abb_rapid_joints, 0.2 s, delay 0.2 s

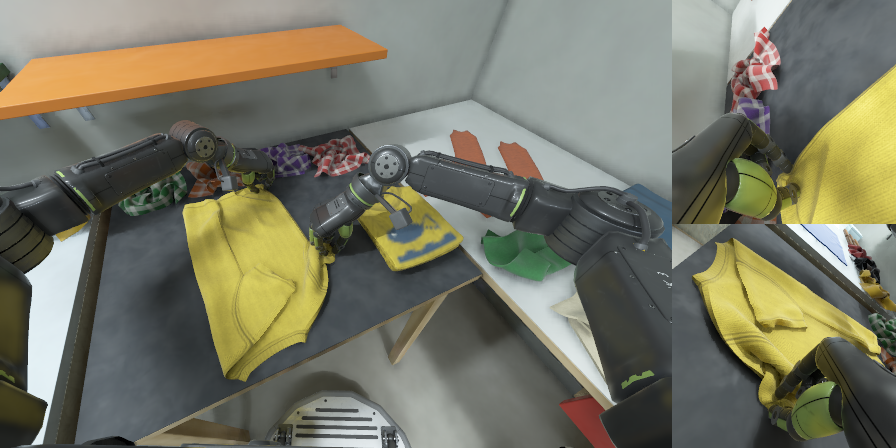R joints 78 27 -84 93 107 -61 -47, 423 21 17, -1 4 -100, -27 96 5, 0, tips 15 35 125, 16 58 126, 6 44 75, -10 40 66, -22 39 60. L joints 81 44 -85 78 86 -46 -25, 624 210 16, 21 13 -97, -59 81 -2, 3, tips 15 -33 124, 16 -59 126, 6 -43 74, -10 -40 66, -22 -39 59. Torso joints 326. Base. Camera 100 2 472, 66 1 -75, 2 -100 0
T_ROB_R: MoveAbsJ [78.4,26.6,-84.3,92.7,107.4,-61.5,-47.0], vmax, fine, tool0;
T_ROB_R: g_MoveTo 0.2;
T_ROB_R: Set_thumb [14.6,35.4,124.6];
T_ROB_R: Set_index [15.8,57.6,126.1];
T_ROB_R: Set_middle [6.3,43.5,74.8];
T_ROB_R: Set_ring [-9.9,40.1,66.4];
T_ROB_R: Set_little [-21.5,39.4,59.5];
T_ROB_L: MoveAbsJ [80.7,44.0,-85.5,78.3,85.6,-46.4,-25.0], vmax, fine, tool0;
T_ROB_L: g_MoveTo 3.4;
T_ROB_L: Set_thumb [14.5,-32.9,124.5];
T_ROB_L: Set_index [16.2,-59.1,125.5];
T_ROB_L: Set_middle [6.2,-43.4,74.3];
T_ROB_L: Set_ring [-9.9,-40.1,65.8];
T_ROB_L: Set_little [-21.6,-39.2,59.3];
Set_torso [325.8];
Set_base [0.0,0.0,0.0];

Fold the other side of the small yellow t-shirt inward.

T_ROB_R: MoveAbsJ [78.1,25.9,-84.6,92.4,106.9,-61.2,-46.6], vmax, fine, tool0;
T_ROB_R: g_MoveTo 0.0;
T_ROB_R: Set_thumb [15.3,44.2,123.9];
T_ROB_R: Set_index [17.1,47.5,124.3];
T_ROB_R: Set_ring [-9.9,40.1,66.6];
T_ROB_R: Set_little [-21.4,39.5,59.5];
T_ROB_L: MoveAbsJ [80.3,44.8,-85.4,78.9,85.8,-46.2,-25.3], vmax, fine, tool0;
T_ROB_L: g_MoveTo 0.4;
T_ROB_L: Set_thumb [15.1,-40.9,124.6];
T_ROB_L: Set_index [16.6,-51.2,125.8];
T_ROB_L: Set_middle [6.1,-43.4,74.3];
T_ROB_L: Set_ring [-10.0,-40.4,66.4];
T_ROB_L: Set_little [-20.6,-39.2,59.1];
Set_base [0.0,-0.1,0.0];
